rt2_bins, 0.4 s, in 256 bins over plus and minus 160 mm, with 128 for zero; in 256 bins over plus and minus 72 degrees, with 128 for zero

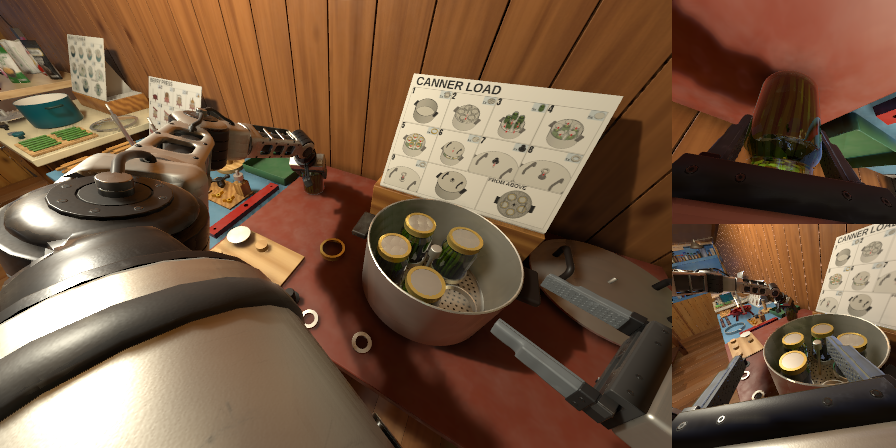R 356 -4 254, 17 97 -17, 99 -17 0, 105. L 505 659 65, 43 38 -82, -66 75 0, 78. Base. Head 49 45. Camera 95 62 519, 47 53 -70, 75 -66 0

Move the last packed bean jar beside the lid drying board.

0 128 128 128 128 128 128 11 86 94 151 128 128 128 96 128 128 128 128 128
